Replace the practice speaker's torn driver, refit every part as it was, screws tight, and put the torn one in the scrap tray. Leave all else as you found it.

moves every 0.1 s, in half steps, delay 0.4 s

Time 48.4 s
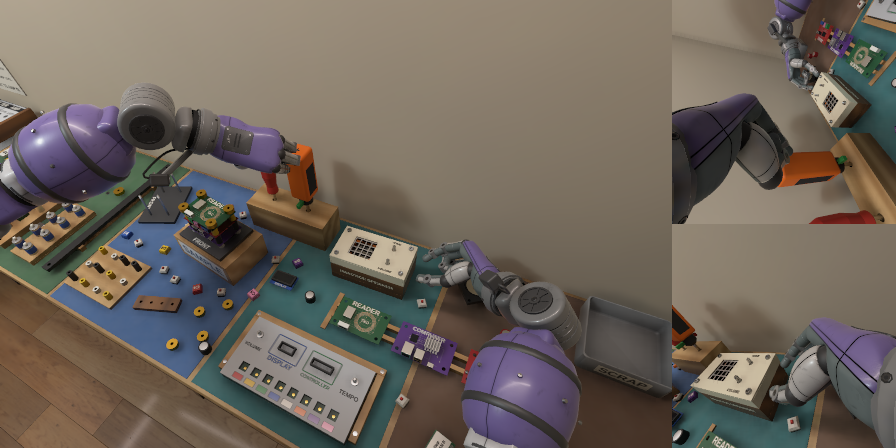C547 R529640350425559531538500593018t515524625i515570625m507543574r490540566e517615251 L469599379533573560411503545000t521456580i518453624m506456575r490460567e366578335

hold
hold
hold
hold
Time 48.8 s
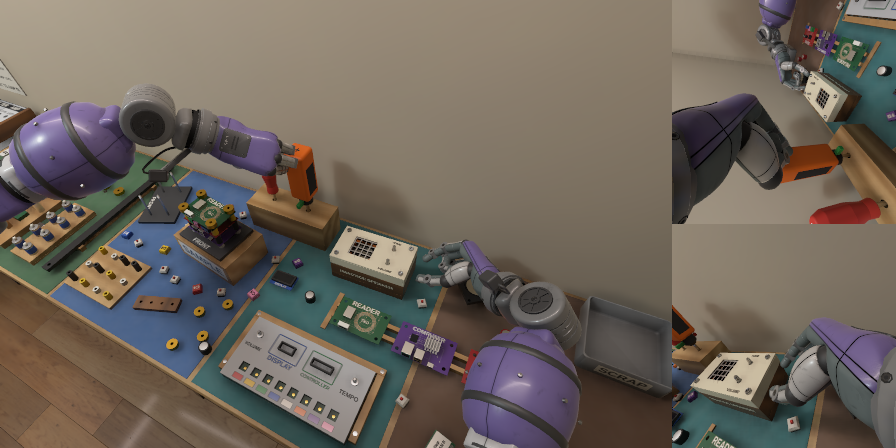C547 R529640350425559531538500593018t515524625i515570625m507543574r490540566e517615251 L469601380534572561413500549000t521456580i518453624m506456575r490460567e367578335

L500498502
R502498500
hold
R500500500
hold
Li499499500
Lt500500508i499491503m500500504
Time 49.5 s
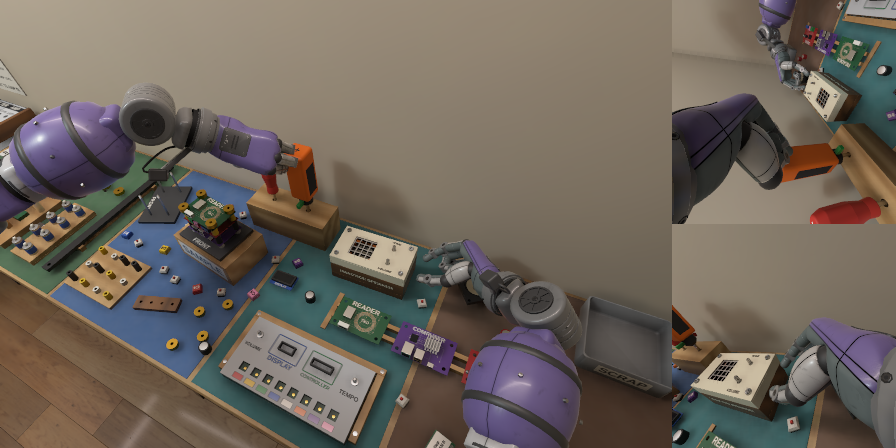C547 R529640350425559531538500593018t515524625i515570625m507543574r490540566e517615251 L469601381534572561413500549000t521456580i518453624m506456575r490460567e367578335

Lt498507527i499476504m499497520r500501513
Lt496530542i500456503m498476542r498489539
Lt494553534i502453499m498452544r497453553
Lt496548516i503467497m499443528r496436540
Lt498528501m500460509r499452517
Lt500511498i503488497m500480501r501477500
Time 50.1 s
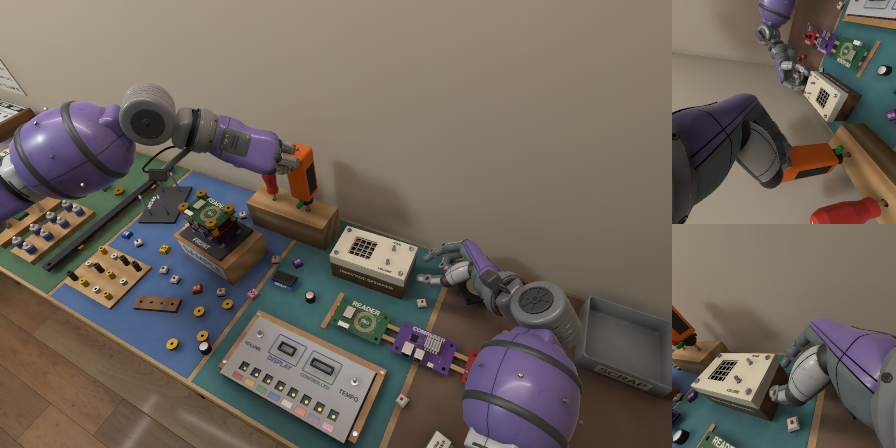C547 R529640350425559531538500593018t515524625i515570625m507543574r490540566e517615251 L469601381534572561413500549005t519463607i517433629m505453597r490462583e367578335

Li502490497m500493500r501489498
hold
hold
Rt500496501i500505501m499500504
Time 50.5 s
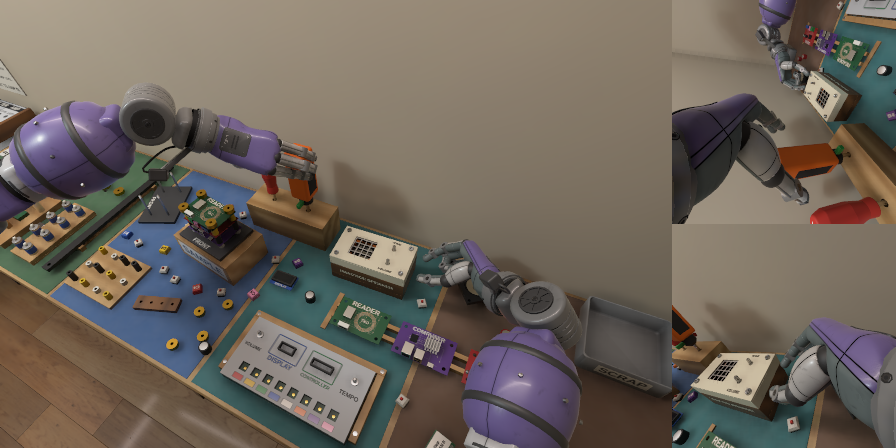C547 R529640350425559531538500593018t515524625i515570625m507543574r490540566e517615251 L469601381534572561413500549095t515510623i520403627m504396625r487401623e367578335

Rt499485502i502517502m499505522
Rt500473501i505527501m498527543
Rt500470498i507529498m499551545
Rt501478496i506519496m498552527
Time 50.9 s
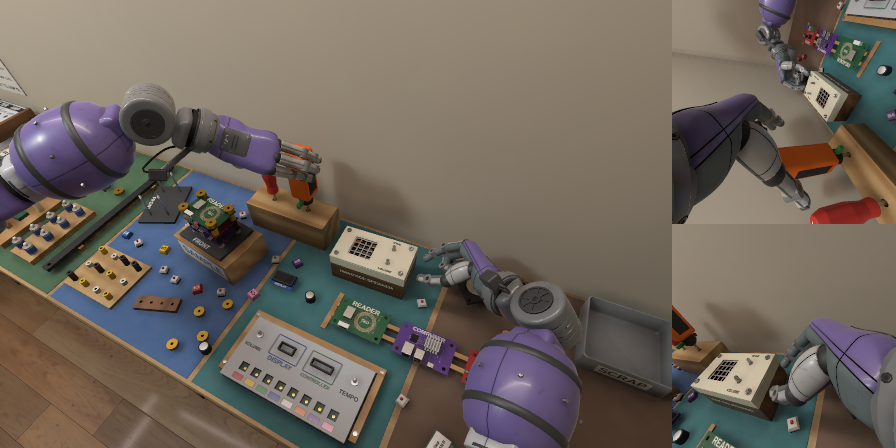C547 R529640350425559531538500593019t515523625i515571626m506543575r490540566e517615251 L469601381534572561413500549096t515512623i521398625m504394625r487394622e367578335

Rt500489497i504509497m503539508
Rm502519500
hold
hold
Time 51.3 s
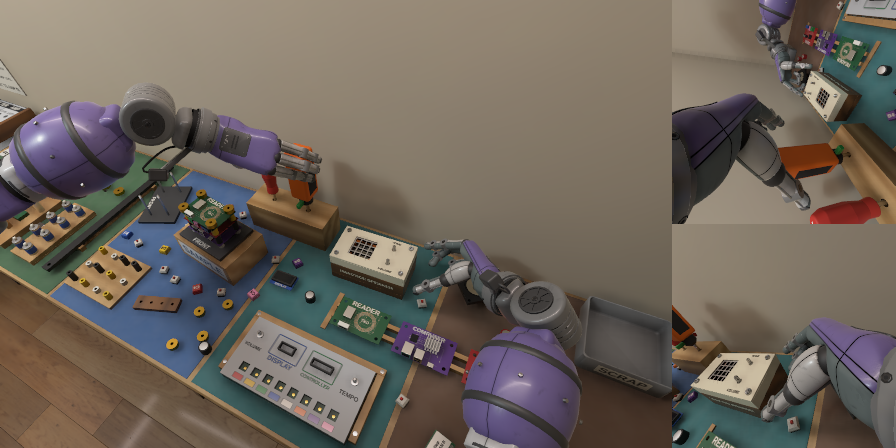C547 R529640350425559531538500593088t515492624i522603625m504587625r490540566e517615251 L469601381534572561413500549096t515512623i521398625m504394625r487394622e367578335

hold
hold
hold
hold
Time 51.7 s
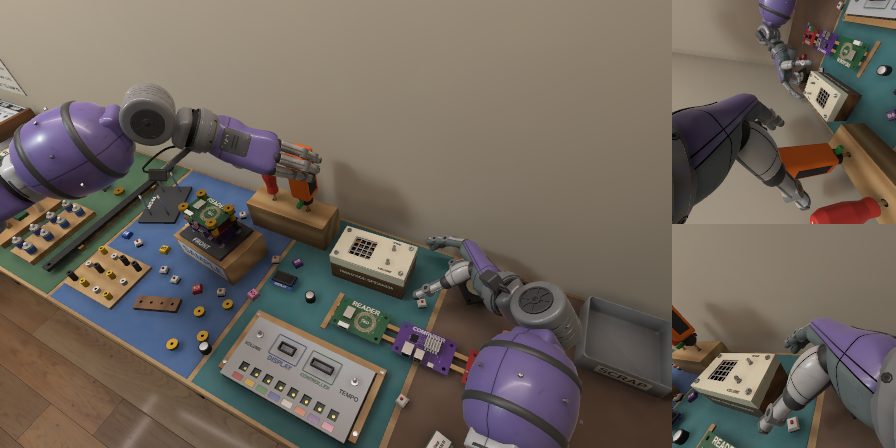C547 R529640350425559531538500593096t515488623i524606624m506606625r490540566e517615251 L469601381534572561413500549096t515512623i521398625m504394625r487394622e367578335

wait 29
R489508505t500504501i500496501m500497500 L505510511500498500500t500492501i500501500m500503500r500503500
R477518511t500507502i500494502m500499500 L513522523500496500500t500487501i500507500m500509500r500509500
R471524512t500511503i500493503m500496501r500500499e492508497 L515528526500496500500t499492501i500509500m500512500r500512500
R471522512t500501500i500499500m500497500r500500501e495508495 L513526525500496500500t499494500i500507499m500511500r500511500
R473522511i500501500e495506495 L513524523t500493501i500498500m500501500r500504500
R475518511t500496499r500500501e499500496 L510520519t501476500i500506501m500503500r500502500
R485514506e501500496 L505514511t500497500i500501500m500501500r500501500
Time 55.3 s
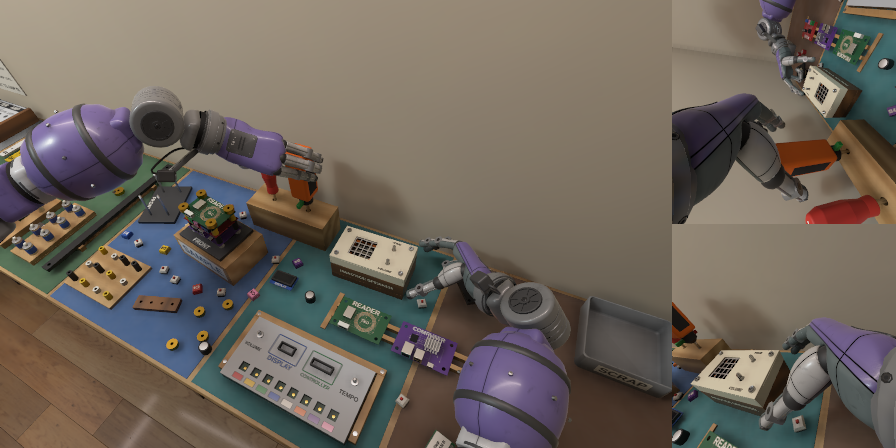C547 R525643352425559530538500593093t515494625i524600626m506604625r490540566e515616251 L471605384533572561412500547083t515502624i521405626m504402625r487402622e370580336

Re500500498 Lt500488500i500510500m500506500
Lt500511500i500498499m500502500
Lt500508499
Lt500510499
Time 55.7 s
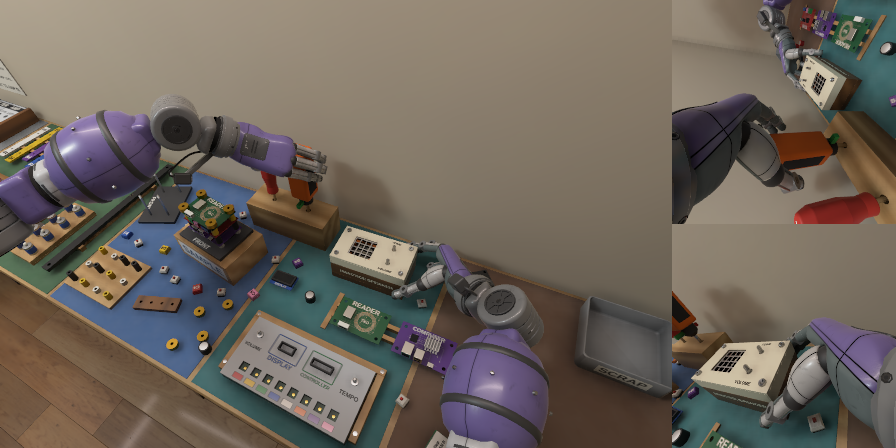C547 R520647354425559531538500593095t515492624i524602626m506601625r490540566e515617251 L473609389532572561411500546063t515487625i521410627m504407625r488407622e373582337

Lt501495500i500510500m500509500r500509500
Lt503477500i501518501m500514501r499517500
Lt503471501i503509502m498510503r497513502
Lt503473500i502509502m499509503r498511502
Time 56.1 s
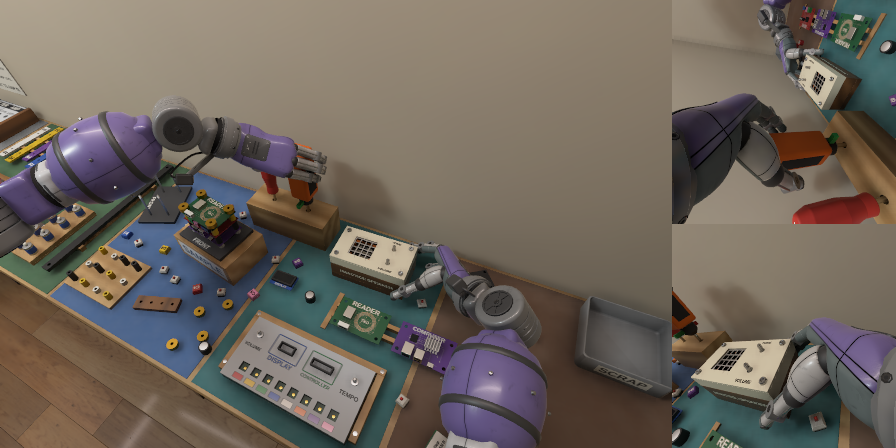C547 R520647354425559531538500593095t515492624i524602626m506602625r490540566e515617250 L473609388532572562411500546072t515496624i521409626m504409625r488408622e373582337

Lt502480499i501509501m499511501r499511502
Lt503469493i500509501m500513500r500512501
Lt503462488i500510500m501514499r500514500
Ri500499499 Lt501462489i499513500m501515498r502517497
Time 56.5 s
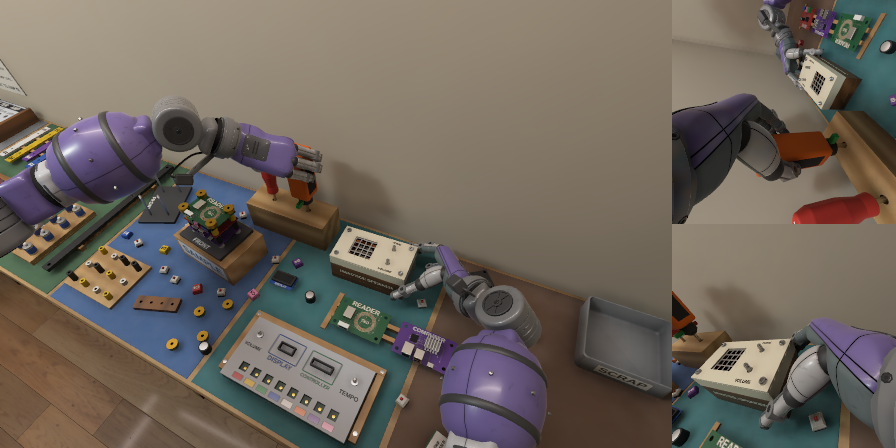C547 R520647354425559531538500593095t515492624i524602626m506602625r490540566e515617251 L473609388532572562411500546039t518474626i523421628m503421628r485421624e373582337

Lt499462488i499515499
Lt497461488
Ri500501500 Lt495461488
hold
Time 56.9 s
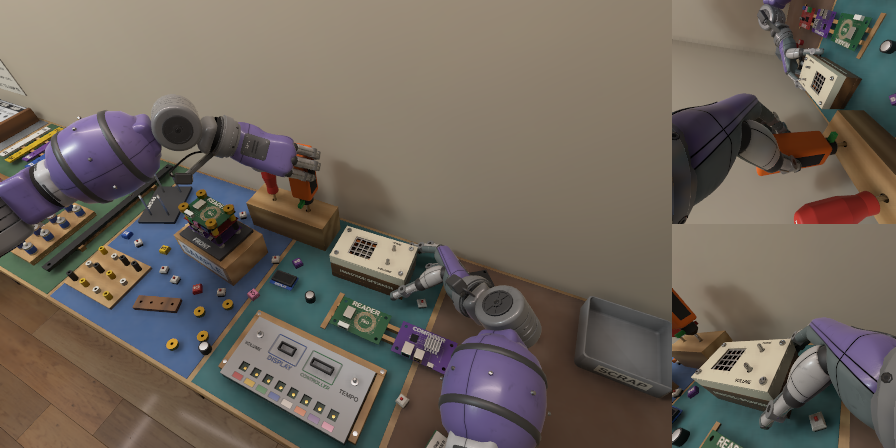C547 R520647354425559531538500593094t515492624i524601626m506602625r490540566e515617251 L472609389532572562411500546036t519473627i523422629m502423631r484425626e373582337

hold
hold
Rt500503500i500496500m500497500
Rt500505500i500494500m500495500
